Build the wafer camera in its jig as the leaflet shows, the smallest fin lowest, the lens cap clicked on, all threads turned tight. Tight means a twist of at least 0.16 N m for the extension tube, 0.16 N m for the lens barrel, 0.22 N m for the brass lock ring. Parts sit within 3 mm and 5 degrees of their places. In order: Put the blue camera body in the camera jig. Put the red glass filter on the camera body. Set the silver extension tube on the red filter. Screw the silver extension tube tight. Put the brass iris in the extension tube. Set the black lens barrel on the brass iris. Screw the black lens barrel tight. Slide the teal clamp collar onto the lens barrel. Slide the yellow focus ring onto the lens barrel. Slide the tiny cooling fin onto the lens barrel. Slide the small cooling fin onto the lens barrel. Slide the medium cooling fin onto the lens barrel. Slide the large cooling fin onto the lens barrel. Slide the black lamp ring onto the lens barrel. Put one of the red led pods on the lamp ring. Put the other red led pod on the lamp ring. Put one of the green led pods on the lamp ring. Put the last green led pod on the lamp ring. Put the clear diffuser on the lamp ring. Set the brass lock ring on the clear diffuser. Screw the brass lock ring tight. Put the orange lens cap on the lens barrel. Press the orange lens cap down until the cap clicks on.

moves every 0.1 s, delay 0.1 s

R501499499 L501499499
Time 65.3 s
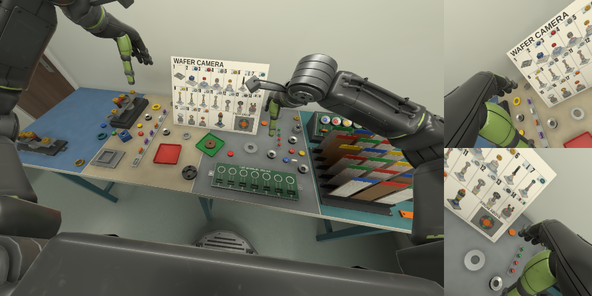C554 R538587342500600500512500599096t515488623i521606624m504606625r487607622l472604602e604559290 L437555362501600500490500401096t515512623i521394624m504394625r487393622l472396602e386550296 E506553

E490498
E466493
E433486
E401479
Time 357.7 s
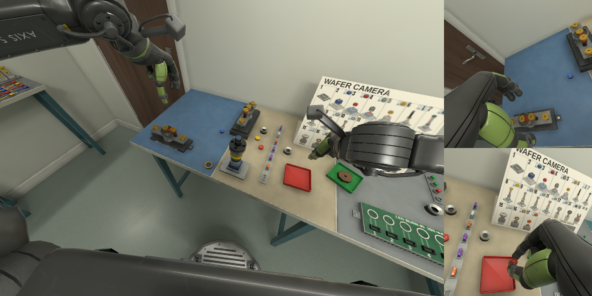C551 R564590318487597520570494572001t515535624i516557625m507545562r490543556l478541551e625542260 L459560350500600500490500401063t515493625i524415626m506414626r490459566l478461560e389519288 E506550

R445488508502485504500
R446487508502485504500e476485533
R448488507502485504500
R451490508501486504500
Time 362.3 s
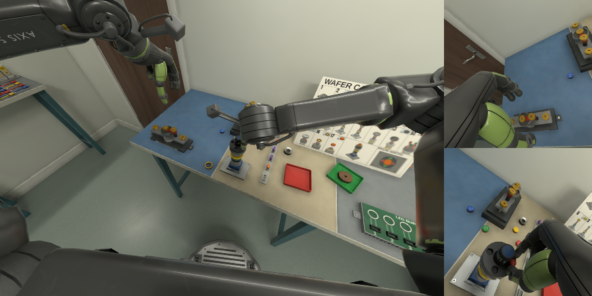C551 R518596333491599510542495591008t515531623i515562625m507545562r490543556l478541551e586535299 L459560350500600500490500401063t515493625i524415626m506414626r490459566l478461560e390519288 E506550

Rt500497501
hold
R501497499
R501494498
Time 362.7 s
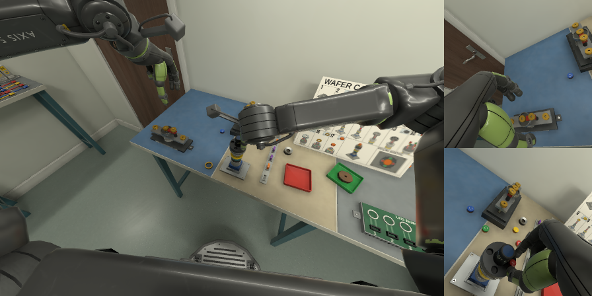C551 R518596333491599509542495591010t515529624i515562625m507545562r490543556l478541551e586535299 L459560350500600500490500401063t515493625i524415626m506414626r490459566l478461560e390519288 E506550

R503490498501500503500t499500500i500501500m500500502r500499501l500499501
R507485497502500507500t500501500i500502501r500499502l500499504
R511482495503500510500m500500505r500498506l500499503
R514481494504500513500m500499508r500499504l501499506
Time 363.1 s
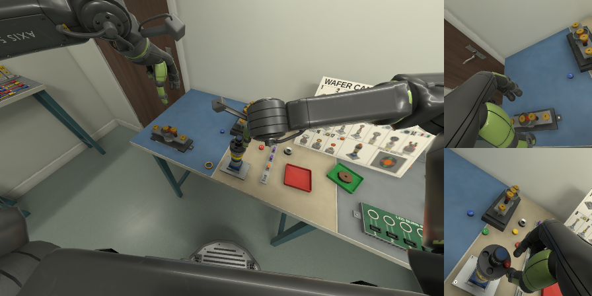C551 R520590332482598512542497590011t515529624i515564625m507545565r490542559l478540554e593534295 L459560350500600500490500401063t515493625i524415626m506414626r490459566l478461560e390519288 E506550

R512485495504500510500i500501500r500499506
R507493497502500505500m500500504r500499505l501499504
Rm500500502r500499503
Rm499500502r500500502
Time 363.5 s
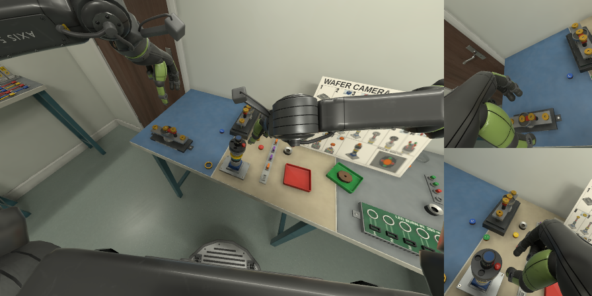C551 R522586332473595516543497590010t515529624i516565625m507544571r490540565l479539559e599535291 L459560350500600500490500401063t515493625i524415626m506414626r490459566l478461560e389519288 E506550

hold
Rm500500502
hold
Rm500500501
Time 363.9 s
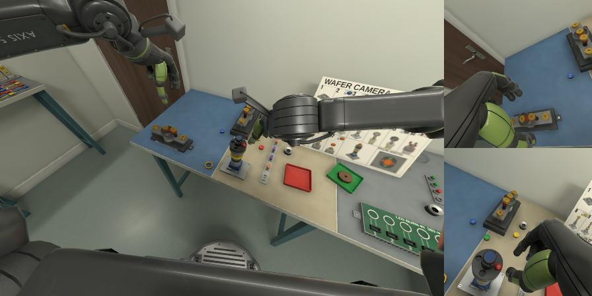C551 R522586331473595515543498590010t515529624i516565625m506544574r490540566l479539559e600535290 L459560350500600500490500401063t515493625i524415626m506414626r490459566l478461560e390519288 E506550

hold
hold
R512498497500504499500t500498500i499502500
R525497495499507498500
R540496493499511497500t500498500
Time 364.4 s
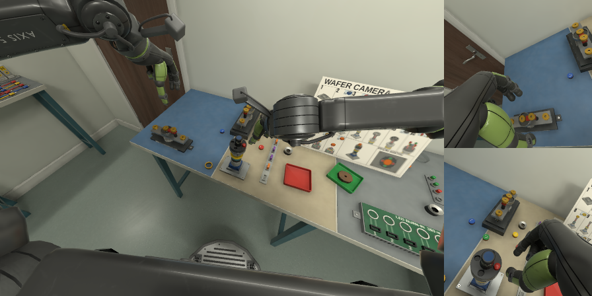C551 R526586331475595516546497589012t515528624i515566625m506544574r490540566l479539559e603535288 L459560350500600500490500401063t515493625i524415626m506414626r490459566l478461560e390519288 E506550

R552495492498515496500
R558495491497516496500
R559495491497516496500e527500467
R558495492497517496500
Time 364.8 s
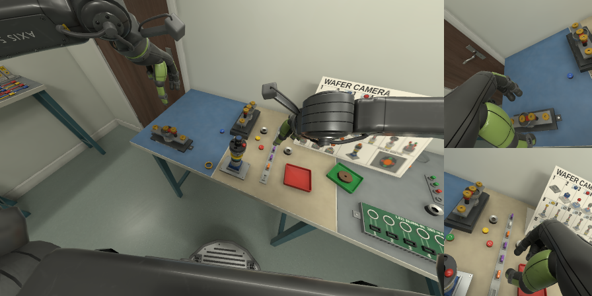C551 R548585328483597517564497577013t515527624i515567625m506544574r490540566l479539559e614535275 L459560350500600500490500401063t515493625i524415626m506414626r490459566l478461560e389519288 E506550

R558495492497517496500
R558495492496517496500
R558494492496517496500
R557494492496516496500
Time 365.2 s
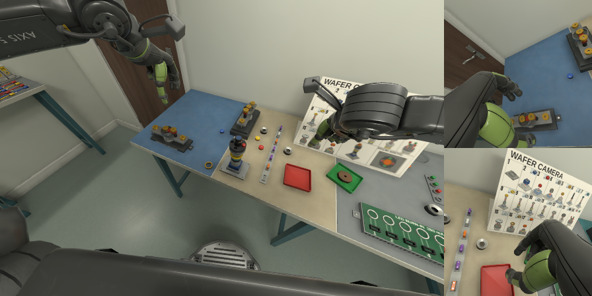C551 R574583324492599515581497558013t515527624i515567625m506544574r490540566l479539559e623538261 L459560350500600500490500401063t515493625i524415626m506414626r490459566l478461560e389519288 E506550

R558495492496516496500
R558495492496517497500e510506474
R558495493496517497500
R557494493496516497500
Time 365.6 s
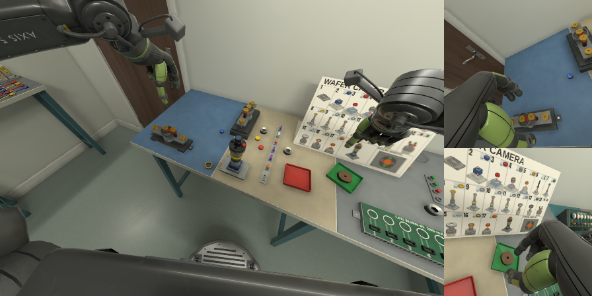C551 R600581321499600510593497537013t515527624i515567625m506544574r490540566l479539559e628542249 L459560350500600500490500401063t515493625i524415626m506414626r490459566l478461560e389519288 E506550

R558494493495516497500
R558494493495517498500
R557495492496516498500
R558495492498510499500
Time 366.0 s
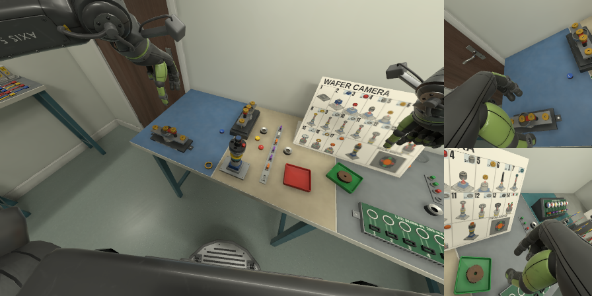C551 R623580318503600503599497516013t515527624i515567625m506544574r490540566l479539559e629544245 L459560350500600500490500401063t515493625i524415626m506414626r490459566l478461560e389519288 E506550

R558494492
R558494492
R558493492
R558493492
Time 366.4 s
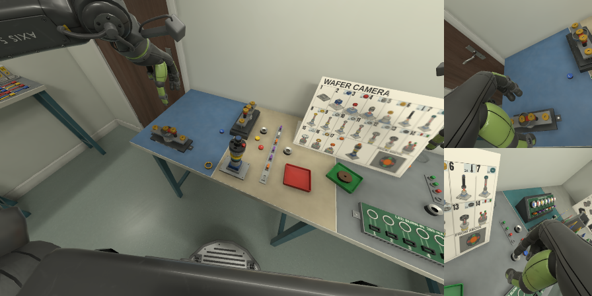C551 R648578314503600500600497507013t515527624i515567625m506544574r490540566l479539559e631547238 L459560350500600500490500401063t515493625i524415626m506414626r490459566l478461560e389519288 E506550

R558494493
R557494493
R557494493501499498500e499495505
R557497493e499492511
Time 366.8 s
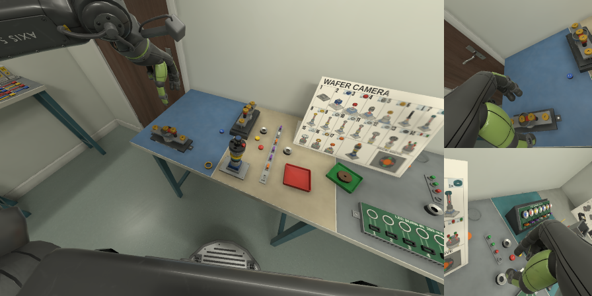C551 R677576310503600499600497507013t515527624i515567625m506544574r490540566l479539559e631547237 L459560351500600500490500401063t515493625i524415626m506414626r490459566l478461560e389519288 E506550

R555502493e498492515
R543520495
R530539498
R514552500
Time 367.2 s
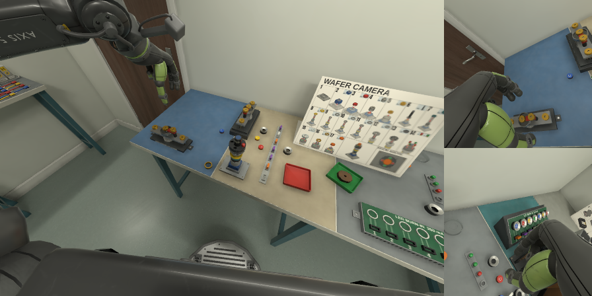C551 R697580307503600500600497508013t515527624i515567625m506544574r490540566l479539559e630546241 L459560351500600500490500401063t515493625i524415626m506414626r490459566l478461560e389519288 E506550

R503557501501500499500
R498559501
R497558500
R497549500
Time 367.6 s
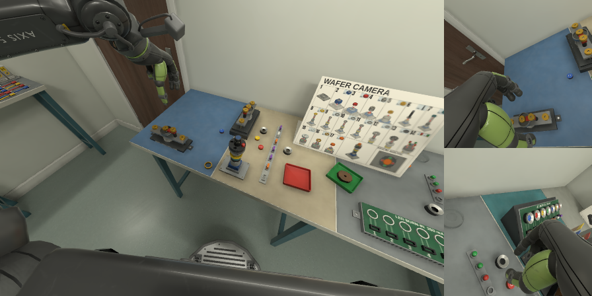C551 R701605307504600500600496507013t515527624i515567625m506544574r490540566l479539559e630551242 L459560350500600500490500401063t515493625i524415626m506414626r490459566l478461560e389519288 E506550

R498538499
R499520499
hold
hold
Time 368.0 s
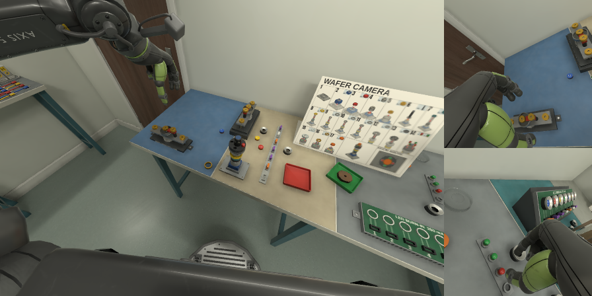C551 R701622307505600500600495508013t515527624i515567625m506544574r490540566l479539559e630555245 L459560350500600500490500401063t515493625i524415626m506414626r490459566l478461560e389519288 E506550

hold
hold
hold
R498498500
R497498500
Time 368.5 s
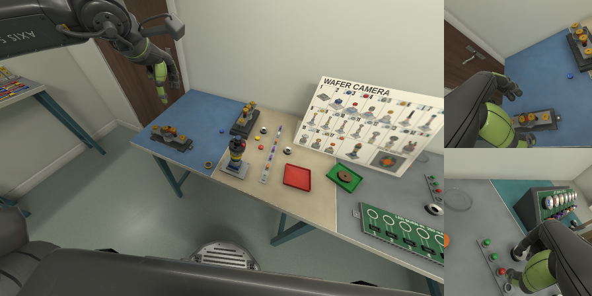C551 R701621307505600500600495508013t515527624i515567625m506544574r490540566l479539559e630555245 L459560350500600500490500401063t515493625i524415626m506414626r490459566l478461560e389519288 E506550

hold
hold
R496506497
R494514495
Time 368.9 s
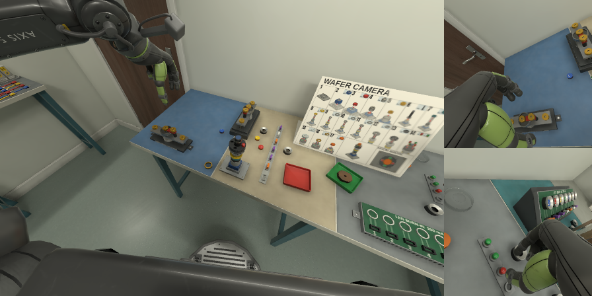C551 R701622307505600500600495508013t515527624i515567625m506544574r490540566l479539559e630555244 L459560350500600500490500401063t515493625i524415626m506414626r490459566l478461560e389519288 E506550

R496518495
R499516497
R499513499
R499509500
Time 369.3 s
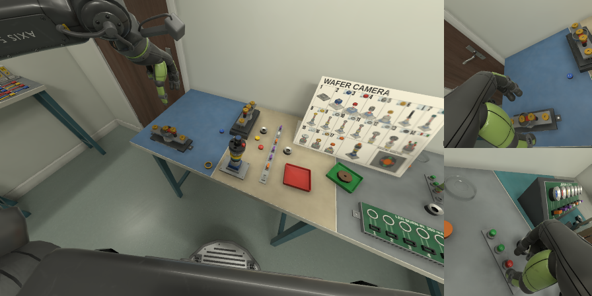C551 R700630306505600500600495508013t515527624i515567625m506544574r490540566l479539559e629557245 L459560350500600500490500401063t515493625i524415626m506414626r490459566l478461560e389519288 E506550

R499505499
R499502499
R499500499
hold
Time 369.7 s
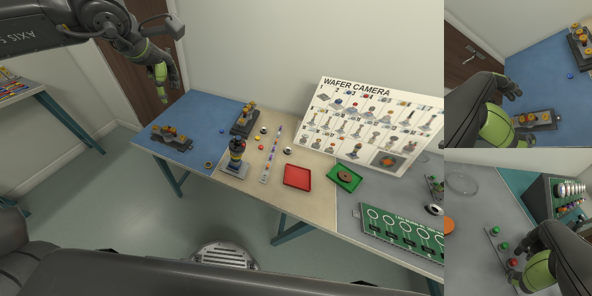C551 R700632306505600500600495508013t515527624i515567625m506544574r490540566l479539559e629558246 L459560350500600500490500401063t515493625i524415626m506414626r490459566l478461560e389519288 E506550

hold
Rt500505500i500495500
R499499499
Ri501494500
Rt500504500i501494500
Ri501494500
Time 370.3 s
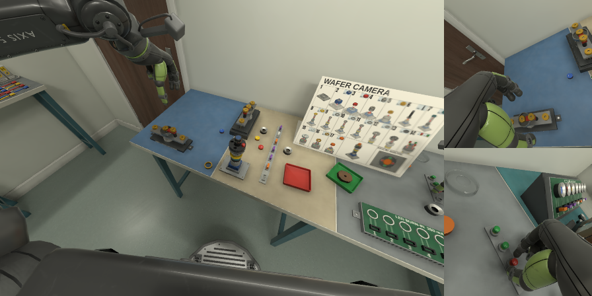C551 R700632306505600500600495508006t515532624i516561626m506544574r490540566l479539559e629558246 L459560350500600500490500401063t515493625i524415626m506414626r490459566l478461560e389519288 E506550

Rt500504500i500494500
Rt500500499i500498499
Rt501504499i501495498m500500499r500500499
Rt501509497i502491496m500500497r500500497l500500498
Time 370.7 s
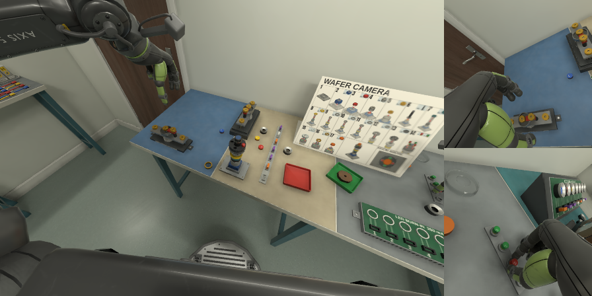C551 R700632306505600500600495508003t515533624i516558626m506544574r490540566l479539559e629558246 L459560350500600500490500401063t515493625i524415626m506414626r490459566l478461560e389519288 E506550

Rt501512496i502489496l501500497
Rt501511497m500500497r500500497
Rm500500497r500500497l501501497
Rm500500497
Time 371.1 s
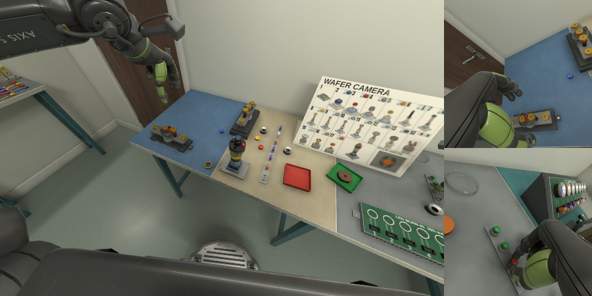C551 R700632306505600500600495508001t515534624i516556625m506544571r490540563l479539557e629558246 L459560350500600500490500401063t515493625i524415626m506414626r490459566l478461560e389519288 E506550

Rm500500497r500500497l500500498
Rm500500497r500501497l500500498
hold
Rm500500497r500501497l500501498
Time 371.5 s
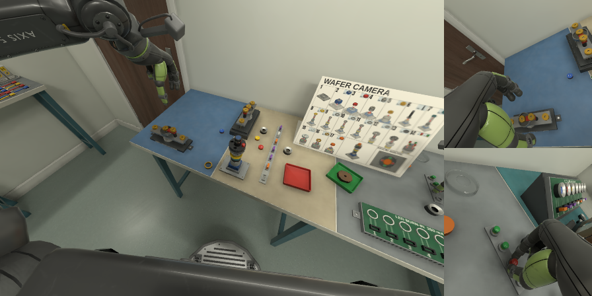C551 R700632306505600500600495508001t515534624i516556625m506544567r490541559l479540553e629558246 L459560350500600500490500401063t515493625i524415626m506414626r490459566l478461560e389519288 E506550

R499496499
R499492499m500500497r500501498
R498487499m500501498l500501499
R498484499
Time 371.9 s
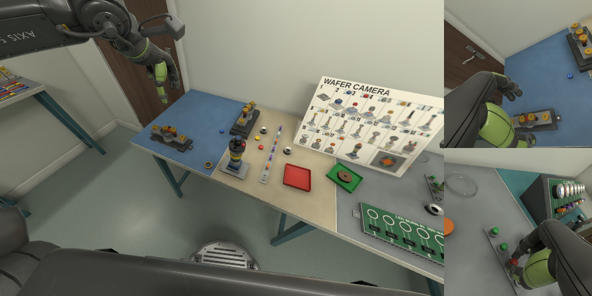C551 R700631306505600500600495508001t515534624i516556625m506544564r490542556l478541552e629557246 L459560350500600500490500401063t515493625i524415626m506414626r490459566l478461560e389519288 E506550

R495479496
R489471492
R487464494498500501500
R489460501494502502500
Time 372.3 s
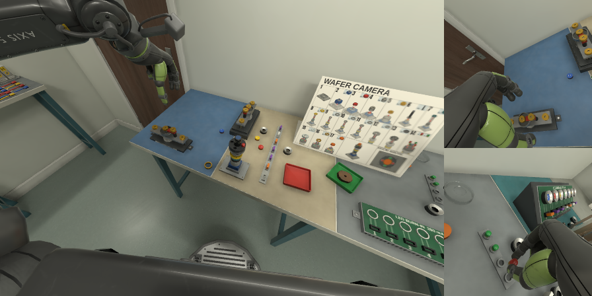C551 R697621304505600500600495507001t515534624i516556625m506545563r490542556l478541551e630555239 L459560350500600500490500401063t515493625i524415626m506414626r490459566l478461560e389519288 E506550

R480467506492500501500
R462480505495495500500
R448489502497491499500
R442491500498489499500
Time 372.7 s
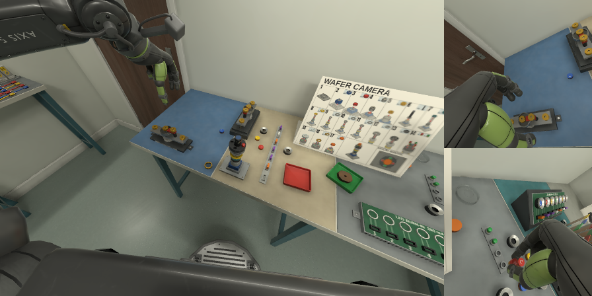C551 R685610305504600492599497512001t515534624i516556625m506545563r490542556l478541551e631553236 L459560351500600500490500401063t515493625i524415626m506414626r490459566l478461560e389519288 E506550

R439491501499488499500
R438492501499488500500
R438493502498489500500
R438492502498489500500
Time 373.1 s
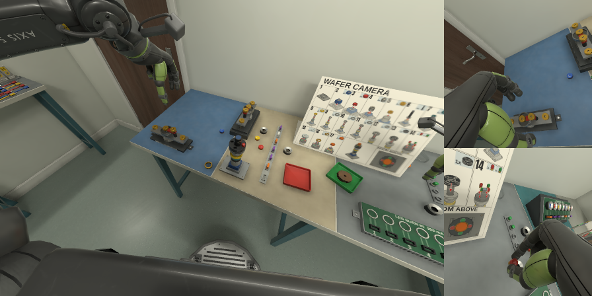C551 R657606307508599491595495530001t515534624i516556625m506545563r490542556l478541551e631554227 L459559351500600500490500401063t515493625i524415626m506414626r490459566l478461560e389519288 E506550

R438492502499488500500
R438493501499488500500
R438493501498489499500
R438492502498489499500e500492521
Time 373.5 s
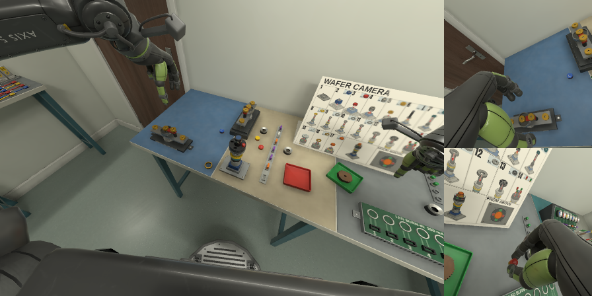C551 R631602308512599491588494546001t515534624i516556625m506545563r490542556l478541551e631554230 L459560351500600500490500401063t515493625i524415626m506414626r490459566l478461560e389519288 E506550

R437492502498488500500e499488526 Le499497500
R437493502498488500500e496487533
R438493501499489499500e494488539
R439492500499489499500e491486543
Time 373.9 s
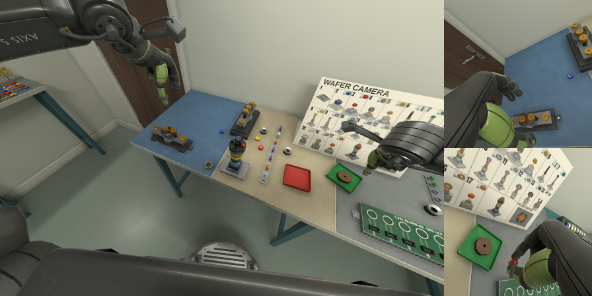C551 R604599310515598492579493561001t515534624i516556625m506545563r490542556l478541551e630549243 L459560350500600500490500401063t515493625i524415626m506414626r490459566l478461560e389519288 E506550

R439492501499488499500
R439492501499488499500
R439492501499489499500e474477555
R439493501499489499500e463462555
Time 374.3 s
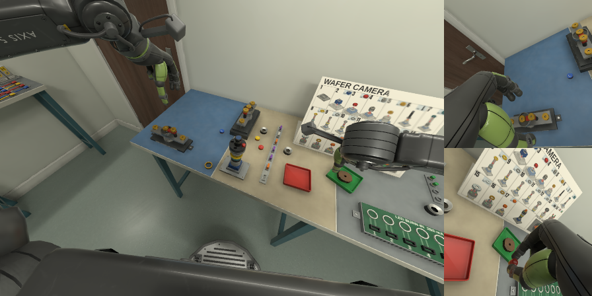C551 R581597310518598494569492572001t515534624i516556625m506545563r490542556l478541551e625544259 L459560350500600500490500401063t515493625i524415626m506414626r490459566l478461560e389519288 E506550

R440492501499489499500e453450549
R440491501499489499500e444449543
R440491501499489498500e439455536
R440492501499488498500e439469531
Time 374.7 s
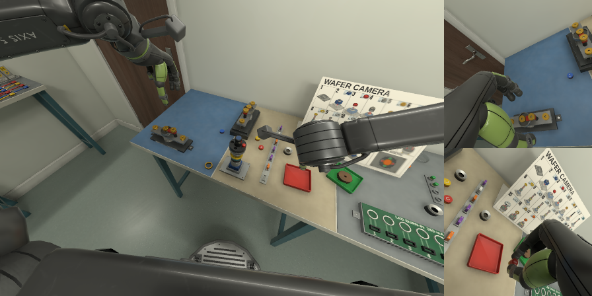C551 R556593312522598496555491583001t515534624i516556625m506545563r490542556l478541551e605525281 L459560350500600500490500401063t515493625i524415626m506414626r490459566l478461560e390519288 E506550

R441492501500488499500e444483527
R441492501500489499500e446491524
R441492501500489499500e443485514
R441492501500488499500e443482506
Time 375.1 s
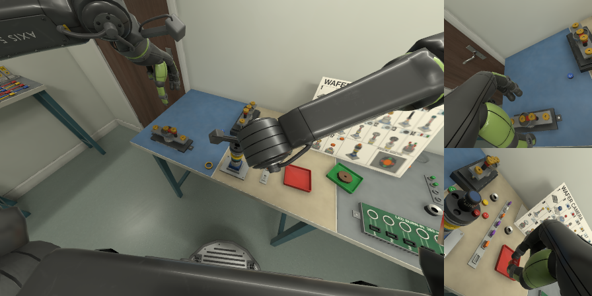C551 R530590313525597499540490591001t515534624i516556625m506545563r490542556l478541551e579515293 L459560350500600500490500401063t515493625i524415626m506414626r490459566l478461560e390519288 E506550

R441491501500488499500e447489504
R441492500500489499500e452500506
R443493501500489499500e458515512
R446493501501489500500t501511496i501491497r499501500e465528516
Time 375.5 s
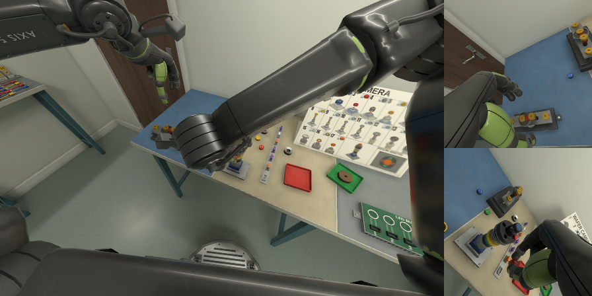C551 R504586314527596504524489597001t515534624i516556625m506545563r490542556l478541551e556510296 L459560350500600500490500401063t515493625i524415626m506414626r490459566l478461560e390519288 E506550

R463495510500492499500e478528514
R490499527497497498500e499525512
R509504539497500498500e514525512
R515509542497500499500e516514507
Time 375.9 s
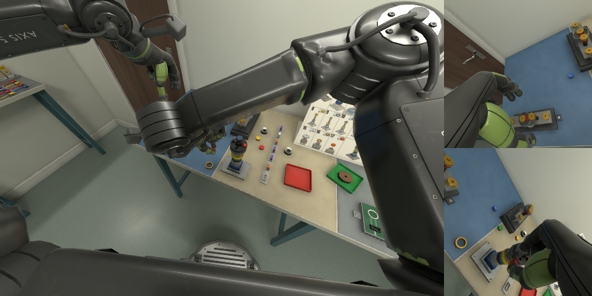C551 R493586324530595503515492599001t516535623i516557625m506545563r489543556l478541551e549524303 L460560350500600500490500401063t515493625i524415626m506414626r490459566l478461560e391519288 E506550

R517510537498499499500
R519507529498499499500
R520508519
R520507511499501499500
